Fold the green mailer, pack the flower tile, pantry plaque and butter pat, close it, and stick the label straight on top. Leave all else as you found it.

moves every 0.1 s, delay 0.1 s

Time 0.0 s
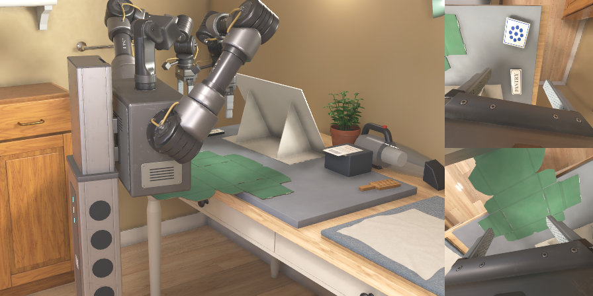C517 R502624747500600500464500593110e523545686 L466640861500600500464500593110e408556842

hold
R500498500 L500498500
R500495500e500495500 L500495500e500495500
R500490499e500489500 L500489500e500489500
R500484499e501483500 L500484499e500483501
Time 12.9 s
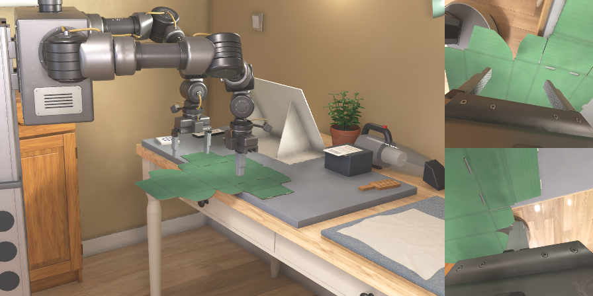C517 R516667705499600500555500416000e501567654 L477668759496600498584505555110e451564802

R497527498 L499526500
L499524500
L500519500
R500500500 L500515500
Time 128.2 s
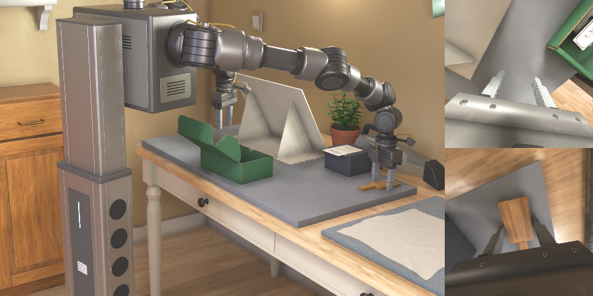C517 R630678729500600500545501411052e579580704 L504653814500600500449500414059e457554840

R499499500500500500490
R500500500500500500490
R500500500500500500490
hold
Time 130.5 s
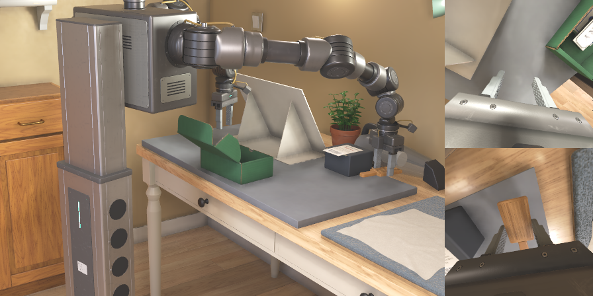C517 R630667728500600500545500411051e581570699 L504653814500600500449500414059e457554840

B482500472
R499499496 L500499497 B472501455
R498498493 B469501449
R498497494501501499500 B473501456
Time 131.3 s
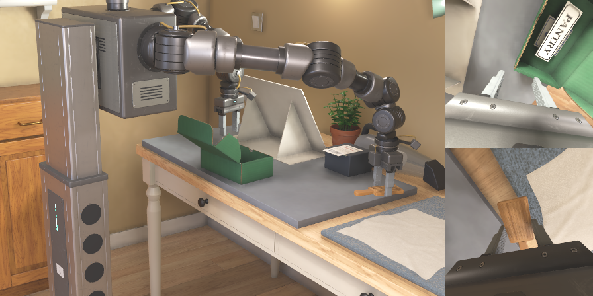C517 R619667684500600500528500404051e565570662 L510654790500600499435499424059e468554822

R499499494 B486501456
B486501458
B491500474
R500499505
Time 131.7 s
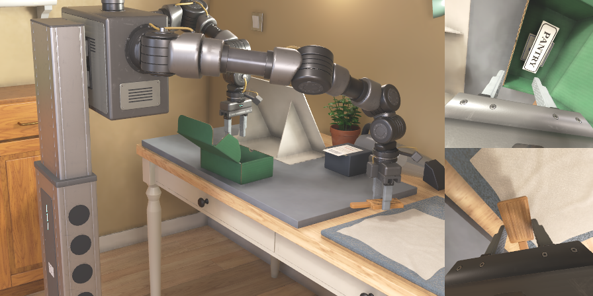C517 R610667655501600501517501401051e555570642 L514652774500600501426500432059e476554813

R502500511
hold
R500500499
L498497495
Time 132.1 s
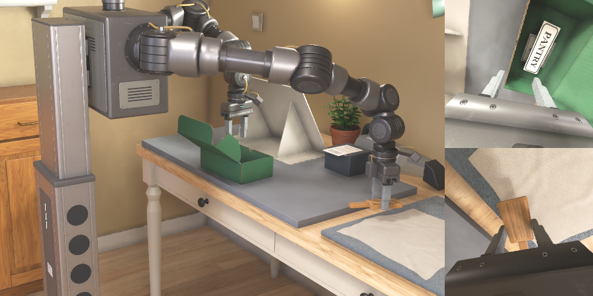C517 R611667660500600500518500402051e556570644 L514654777500600499427499432059e476554814

hold
hold
hold
hold
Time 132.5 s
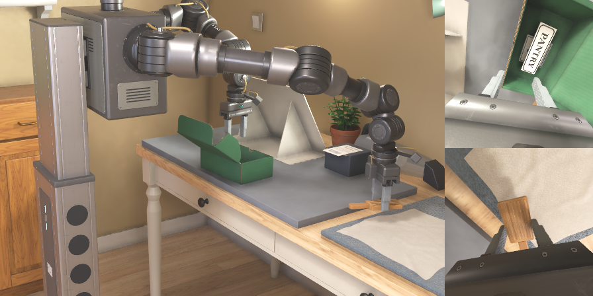C517 R611667659500600500518500402051e556570644 L514654777500600500427500432059e476554814

hold
R483497515500491500500 L494496519
R468495533500481500500 L490494540
R460492544500476500500 L486494553
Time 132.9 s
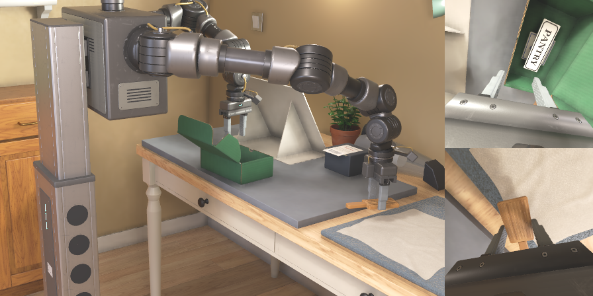C517 R605666665500600500530500404051e556567640 L512652783500600500427500432059e472552819

R458492545500476500500 L485494554
R458493543500476501500 L487493553
R460495540500476501500 L488493550501500500500
R460495541500476501500 L488493550
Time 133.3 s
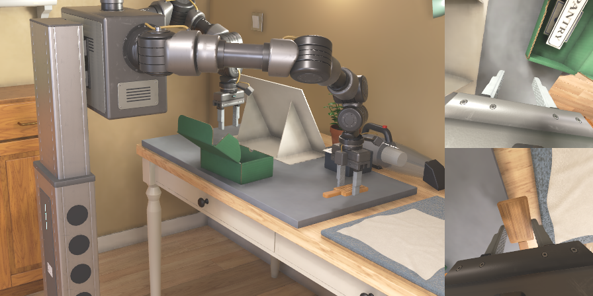C517 R588663683500600500560500420051e556563641 L507650805500600500427500432059e461550832

R460494542501477500500e502490519 L488494548e483496514
R460493543500477500500 L491496532e485495512
R459494542500476501500 Le493496505
R460495541500476501500 L500499501
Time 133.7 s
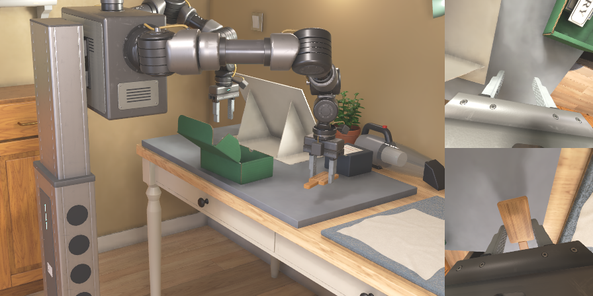C517 R572661700501600500583499444051e557559650 L503648819500600500427500432059e454547838

R460496540500476501500
R461494541500477500500
R459494543500476500500
R458494543500476500500
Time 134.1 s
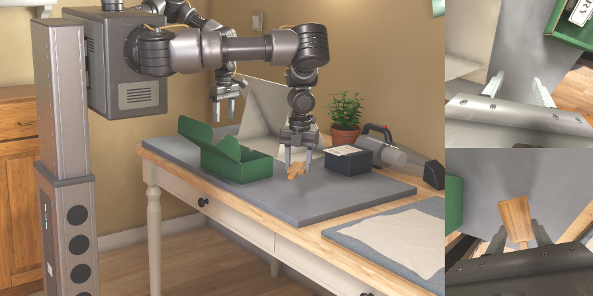C517 R556659717500600500597500476051e556557665 L504648818500600500427500432059e454547837

R460494542500477501500 L499500500
R460494541500477501500
R461494541500476501500e487493545
R460494541501476500500e483492547
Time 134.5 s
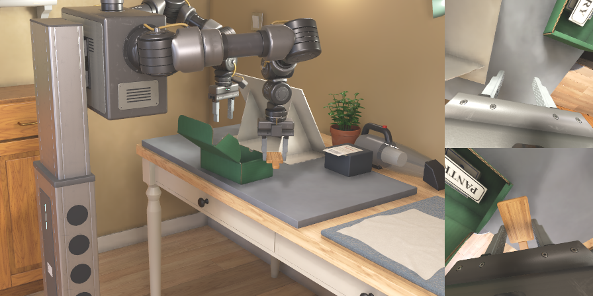C517 R539657734500600500600500509051e552556683 L503648818500600500427500432059e454547837

R460493542501476500500
R460494542500477500500
R460494542500477500500
R459494542500477500500
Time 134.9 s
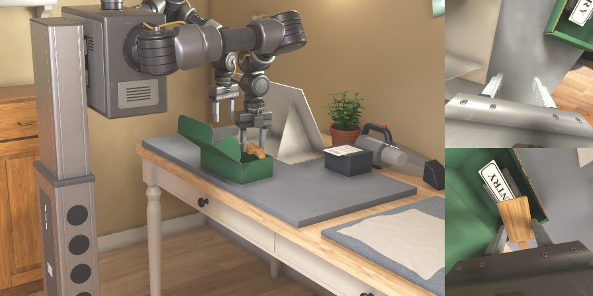C517 R523654751500600500591500541051e543553703 L503648818500600500427500432059e454547837

R462495538501478500500
R476497525501486500500
R490498509500494500500
R500499500
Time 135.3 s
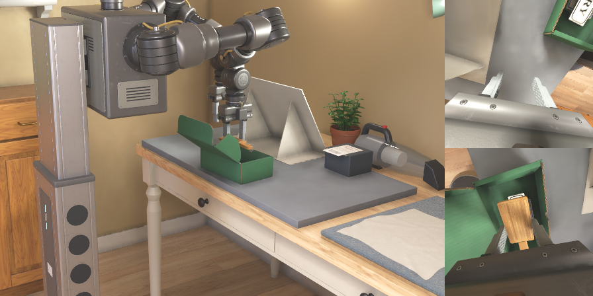C517 R512653762500600500580500560051e535553714 L503648819500600500427500432059e454547837

hold
hold
hold
hold
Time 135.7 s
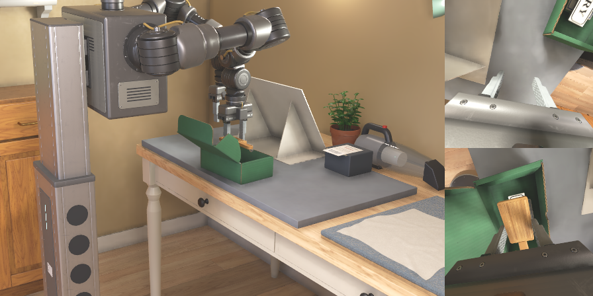C517 R513653762500600500580500560051e535553714 L503648818500600500427500432059e454547837

hold
L500499500
hold
hold
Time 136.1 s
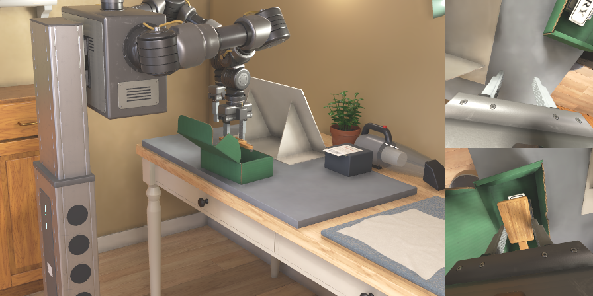C517 R513653762500600500580500560051e535553714 L503648818500600500427500432059e454547838

L499500500
hold
R500510500
R500527501500499500500
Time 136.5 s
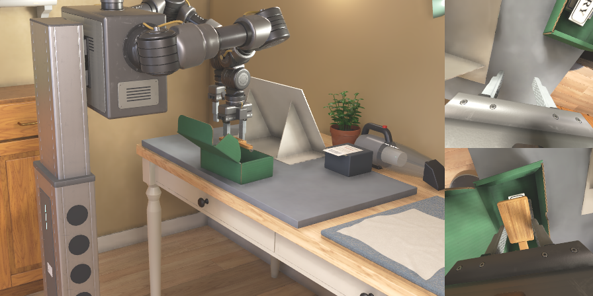C517 R513654762500600500580500560051e535553714 L503648818500600500427500432059e454547838

R500537502500498500500
R500534502501498500500
R500526501501498500500
R499521499
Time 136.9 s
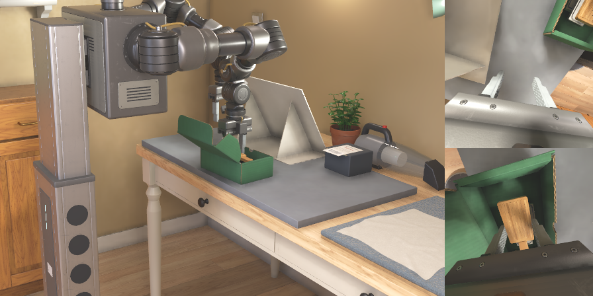C517 R513668762499600500579500562051e533564716 L503648819500600500427500432059e454547838

R500515499500499499514
hold
R500501501500500500500
hold
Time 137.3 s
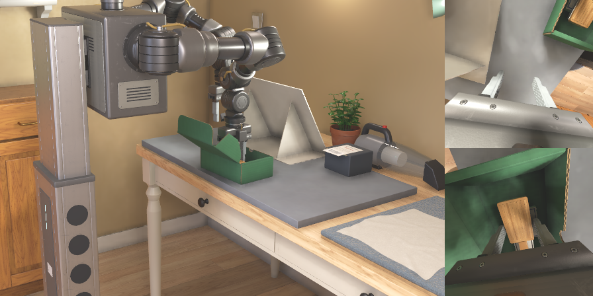C517 R513672762500600500578500562065e533567716 L503648818500600500427500432059e454547838

hold
hold
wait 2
R500477500 L497491487500483500540
R501455499500501500460 L494481474500466500540
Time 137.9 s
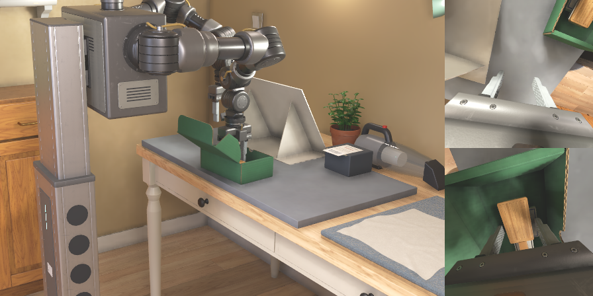C517 R513669762500600500578500562065e533565716 L503647817500600500432500426059e454547838

R507451495501509501460 L492475467500458500540
R512464490502519502460 L491476467500456500540
R516481490503532504460e519491474 L492477467500456500500
R515493492503541505463 L493478468500457500500e506484490
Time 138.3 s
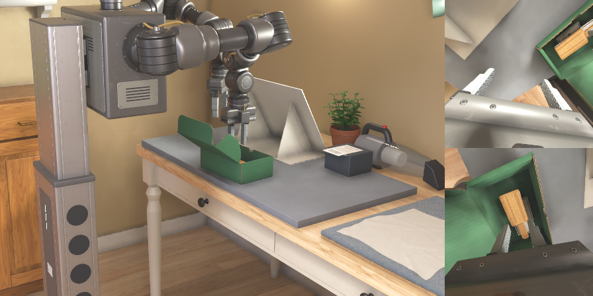C517 R517653760498600503591501541025e539555708 L499637803501600500487500401110e454544837

R514499492503546507500 L493478467500457501500e508477486
R512499492503546508500 L492478466500457501500e509480485
R512498492502546508500 L491479465500457500500e509482485
R512500492501546509500 L491482464500456500500e510480482
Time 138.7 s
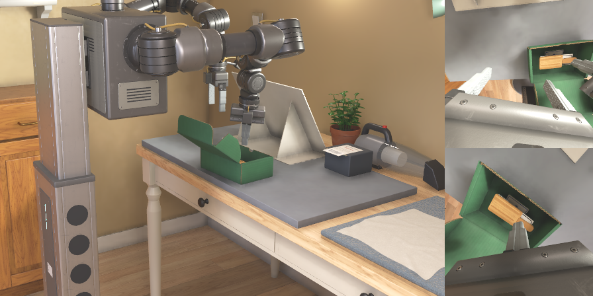C517 R522653757492599511597511477000e546560696 L496628790500600501546501411110e458536831

R512500493500546510500 L491485464499456500500e512483479
R513500493500545511500 L491488463499457501500e513489481
R513500493499546511500 L491490462499457500500
R513500492498545512500 L491492461500457500500
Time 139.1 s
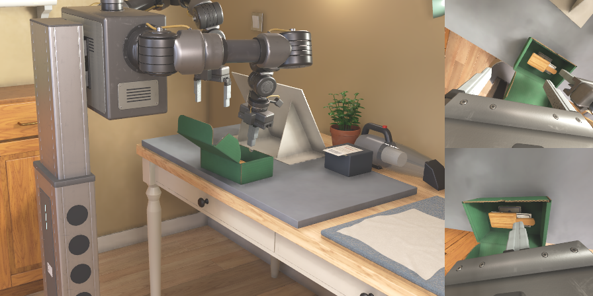C517 R527653754486597518561523424000e551566685 L493623775500600500589500454110e463530823

R512499492498544513500 L490494461500457500500
R512500492497545514500 L490496460499456501500
R512500492497545515500 L491498461499456501500e517498473
R513500493496544516500 L490500461500457500500
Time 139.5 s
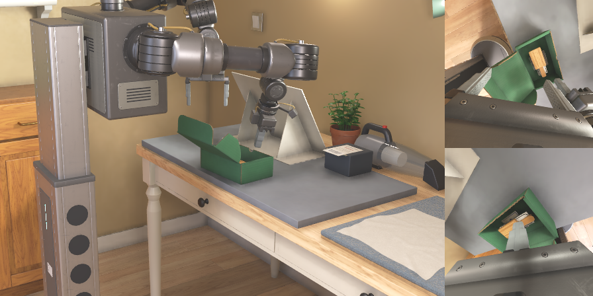C517 R532653751481595525499525403000e554572675 L489621759500600500599500513110e470530812

R513500493495543517500 L490500460500457500500e517495466
R512499492494543517500 L491500462500460500500e513489465
R512499492494543518500 L494500476499473500500e506490477
R511500493494540518500 L497500491
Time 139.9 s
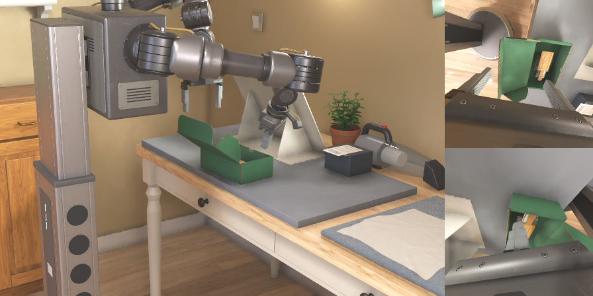C517 R538652747475592531439510422000e555578666 L485621744500600500579500561110e476526799

R508500497496526512500
R503500500
hold
hold
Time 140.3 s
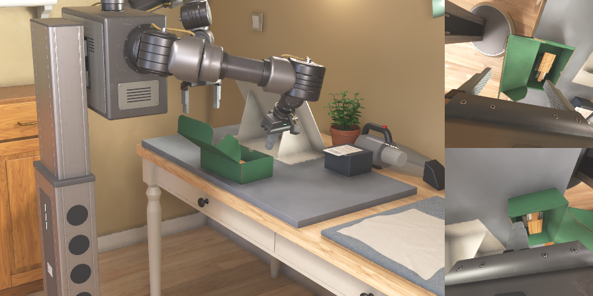C517 R540652747473590534422500438000e555580663 L485621745500600500578500562110e476526800

R500500499500500500500
hold
hold
L501500500
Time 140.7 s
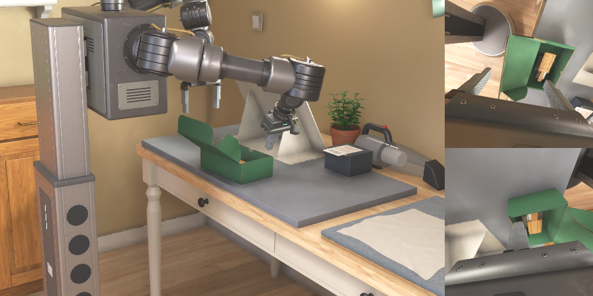C517 R540653746473590534422500438000e555580663 L485621744500600500578500562110e476526800

hold
hold
hold
R500511500e499503500 L500515500
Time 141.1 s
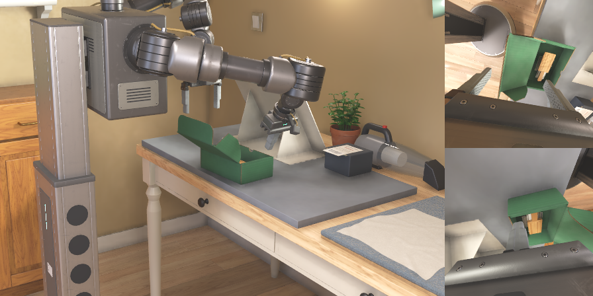C517 R540653746473590534422500438000e555580663 L486621744500600500578500562110e476526799

R501521499500499500500 L500531499
R501526499 L500540499500499500500
R501521500 L501539499
R500512500 L500538499
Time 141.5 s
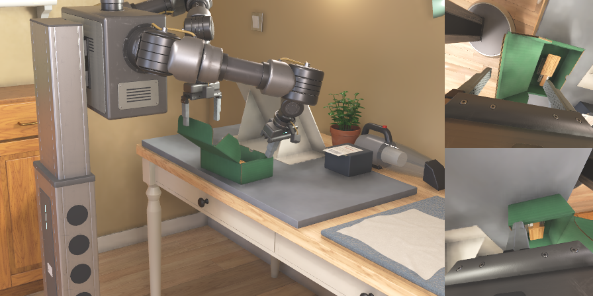C517 R540661746472590534422500437000e554584663 L486635744500600500578500563110e481538798

R500507499 L501535500
L510518507
L520497515
L527483521e490481514
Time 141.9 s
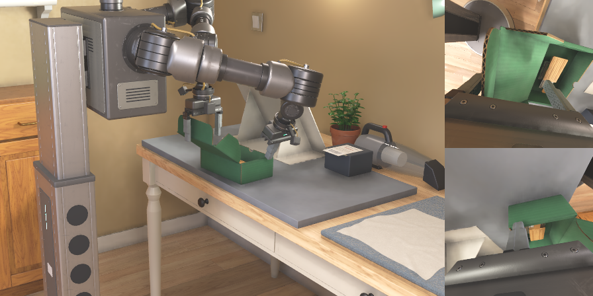C517 R540661746472589535422500437000e554584663 L489643746500600500578500563110e482545800

L530479524
L533484527
L535493529
L535504529501499500500
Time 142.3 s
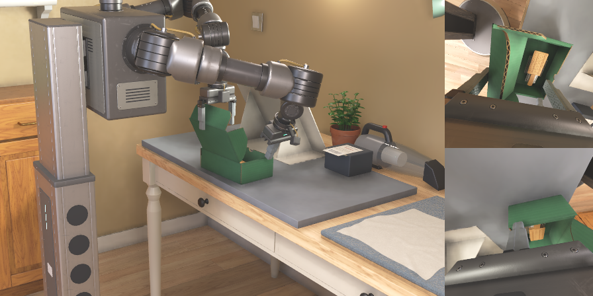C517 R540661746472589535422500437000e554584663 L501637756500600499578501563110e478539805

L534510527
L529515522
L523514518
L519512516502500497500
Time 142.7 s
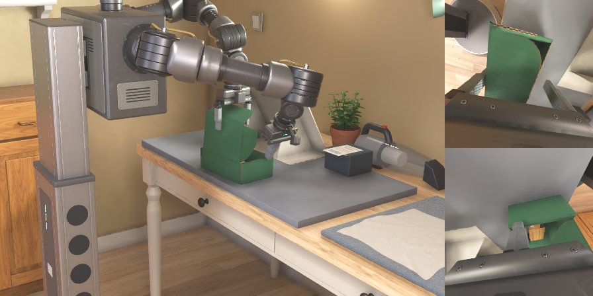C517 R540661746472589535422500437000e554584663 L513641765499600500577501563110e478544807

L517508513505500494500e502500496
L515505512508500490500e503496492
L514503510510500488500
L511501508510500487500
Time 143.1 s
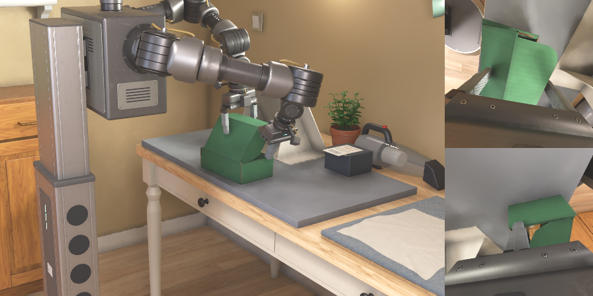C517 R540661746472589535422500437000e554584663 L519643770511599509577486562110e479543805

L509499506510500487488
L504500503507500491500
L499503500503500497470
L496506497499500502500
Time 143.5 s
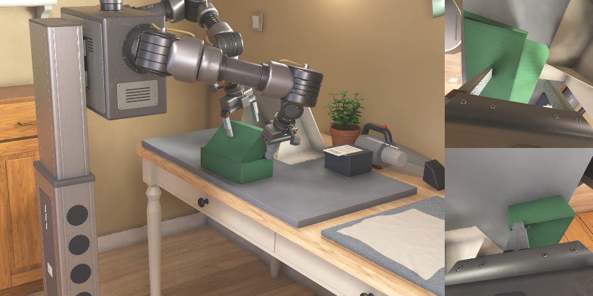C517 R540661746472589535422500437000e554585663 L520643771523596519574471560093e480543802

L495507496496500505480
L496506496493500508500
L497506497491500511492
L498506498491500512500
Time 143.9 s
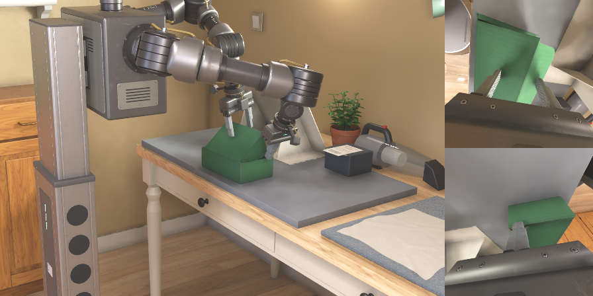C517 R540661746472589535422500437000e554585663 L518645769513599510577483562066e479545805

L498507498491500511496
L498506498492500510500
L498505498492500509495
L499505498493500509500
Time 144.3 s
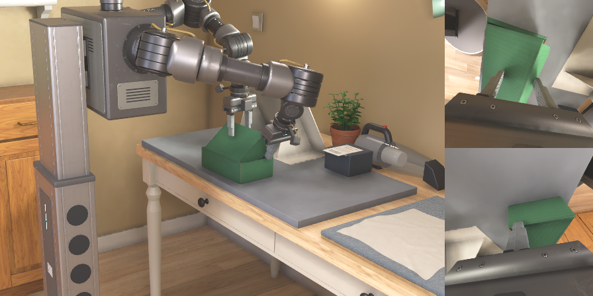C517 R540661746472589535422500437000e554584663 L517647769499600499578501563058e479548807

L499505498493500509493
L498505498492500510500
L498505498492500510494e503507496
L498505497492500510500e504507494
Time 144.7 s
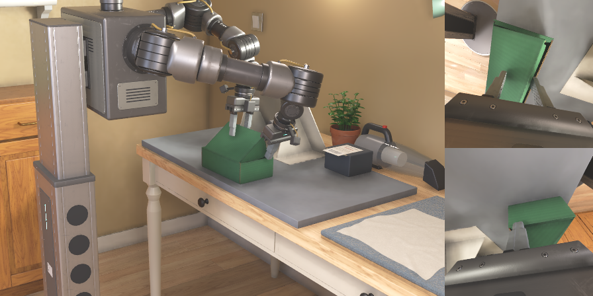C517 R540661746472589535422500437000e554584663 L516649768486598489576517562046e480551806

L498505497492500509500
L498504498495500506500
hold
hold
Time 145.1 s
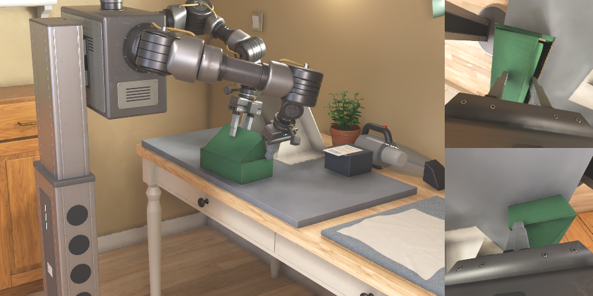C517 R540661746472589535422500437000e554584663 L516649768478596483575528560046e481553804

L501506501496500504500
L502510502494500508500
L503513503493500510500
L503513503494500509503
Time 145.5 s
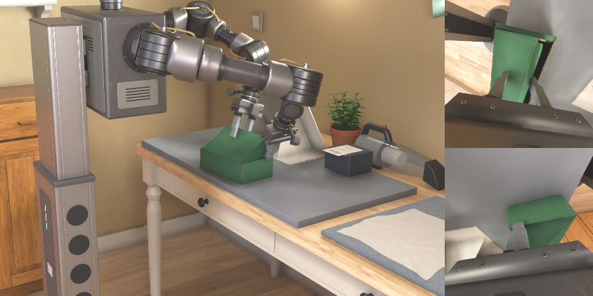C517 R540661746472590535422500437000e554584663 L517652768471593476572538558046e483557801

L503513503494500508500
L503511503495500506503
L502507502502500499500
L502502502509500491500
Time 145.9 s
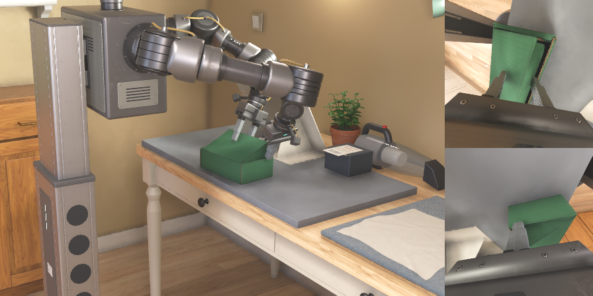C517 R540661746472589535422500437000e554584663 L518656769465589472569545556052e485563795

L502498502512500485500
L502496502512500484500
L503496502513500484500
L504498503513500484523
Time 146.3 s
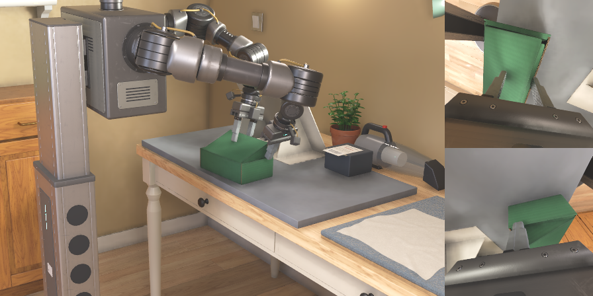C517 R540661746472590535422500437000e554584663 L518654770484598488576520562052e481557804

L508501506510500486500
L511504508508500489528
L510509508
L506512505502500498500
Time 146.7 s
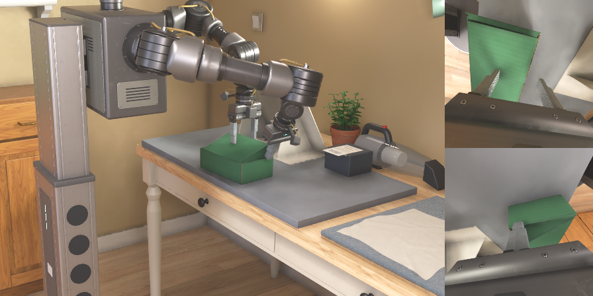C517 R540661746472590535422500437000e554584663 L521655772500600499578501563080e480555806

L504513504
L503513503
L502512502e502504497
L502510501
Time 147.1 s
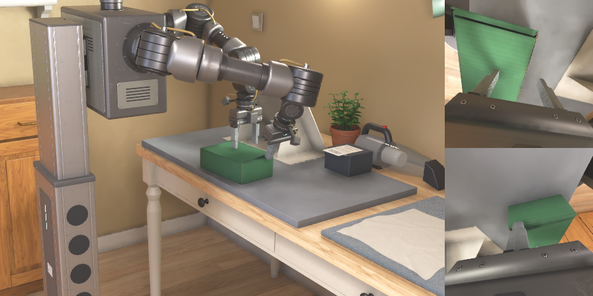C517 R540661746472589535422500437000e553584663 L522660773500600500578500563080e481558805

L501507500
L501504500
hold
hold
R500502500494500496500 L501481501
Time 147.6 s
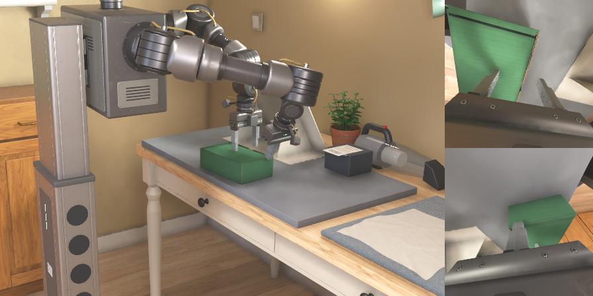C517 R540661746472590535422500437000e553584663 L522661773500600500578500563080e481559805

R500497500489500492500 L501463501
R499492500487500489500 L501467501
R499487501487500489500
R499486500487500489500e497473534
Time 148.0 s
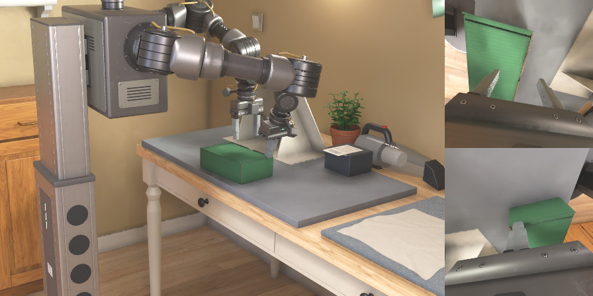C517 R540658746484597520422500437000e553578673 L522651773500600500578500563080e480552806

R500486500488500490500e496468537
R500487500487500490500e492467538
R501487500488500490500e489469535
R500491500492500494500e492481524
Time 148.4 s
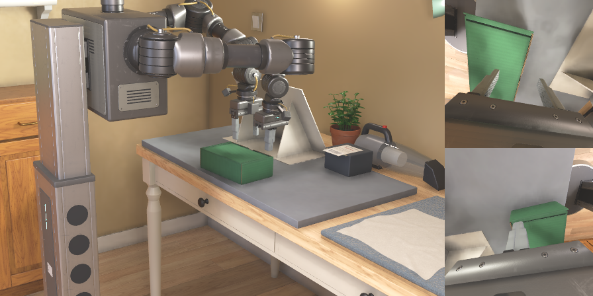C517 R540653746498600503422500437000e550565688 L522651773500600500578500563080e480552806

Re497491511
hold
L501500499
hold
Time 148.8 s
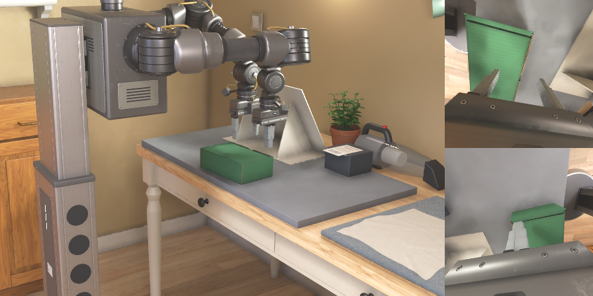C517 R540652746500600500422500437000e549563690 L522651773500600500578500563080e480552806

hold
R499500501
R499501501
R499501500 L500500500
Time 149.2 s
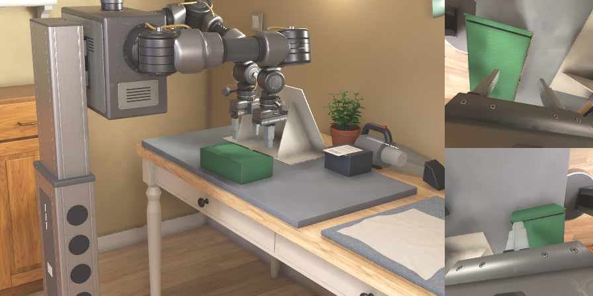C517 R540652746500600500422500437000e549563690 L522651773500600500578500563080e480552806

hold
hold
hold
B504500497
B516500488
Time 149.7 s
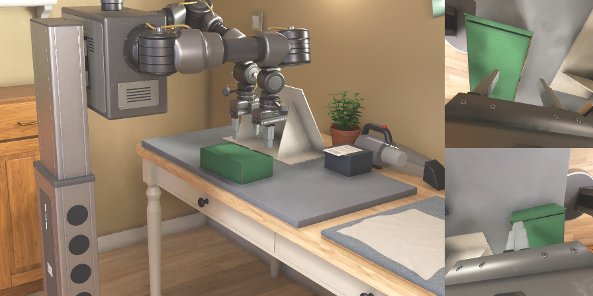C517 R540652746500600500422500437000e550563690 L522651773500600500578500563080e480552806

B531499478
B541499473
L505503501 B542499475
B535500480
